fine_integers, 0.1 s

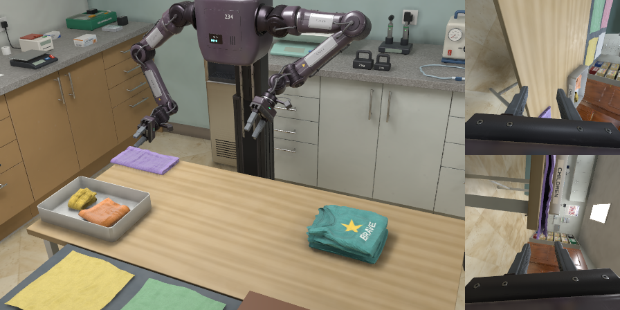R 376 -327 19, 99 7 -13, 11 20 97, 42. L 360 228 158, 72 -19 -67, 64 -18 74, 50. Base. Camera 1886 1012 985, -76 -44 -47, -47 88 -5
37565,-32693,1909,11108,14441,10592,4173,35959,22831,15850,19049,14531,6517,4977,0,0,0

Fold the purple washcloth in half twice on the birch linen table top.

37598,-32533,1434,11571,13769,11262,4173,35984,22820,15883,19043,14532,6511,4977,2,0,3
